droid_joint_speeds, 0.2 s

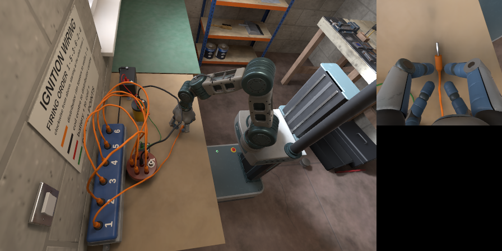R joints -47 77 21 116 0 43 -133, 476 -55 877, 0 0 -100, -22 97 0, 34, tips 0 -26 158, 27 0 157, 0 27 157, -26 0 157. Torso joints 579. Base. Camera 638 479 1715, -20 -53 -83, -98 15 14

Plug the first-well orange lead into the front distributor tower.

[0.01, -0.01, 0.07, 0.01, 0.00, -0.08, -0.09, 0.79, 0.000, 0.000, 0.000, 0.000, 0.000, 0.000, 0.000, 0.000, 0.000, 0.000, 0.000, 0.000, 0.000, 0.000, 0.000, 0.00]
